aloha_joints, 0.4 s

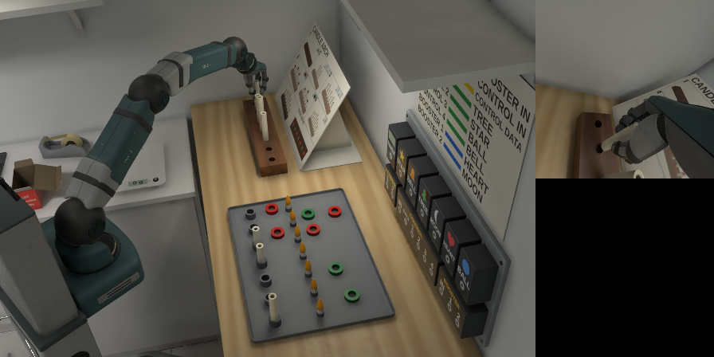R joints -15 53 51 39 0, 791 209 114, 0 0 -100, 97 26 0, 13, tips 15 32 124, 24 59 125, 6 59 125. Torso joints 568. Base. Camera -260 -1078 1131, 49 59 -64, 73 -68 -7
[-0.258, 0.929, 0.892, 0.678, -0.001, 0.13, 0.015, 0.032, 0.124, 0.024, 0.059, 0.125, 0.006, 0.059, 0.125, 0.568, 0.000, 0.000, 0.000]

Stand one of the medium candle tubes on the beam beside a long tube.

[-0.258, 0.929, 0.905, 0.661, 0.000, 0.10, 0.015, 0.033, 0.124, 0.024, 0.057, 0.125, 0.006, 0.059, 0.125, 0.568, 0.000, 0.000, 0.000]
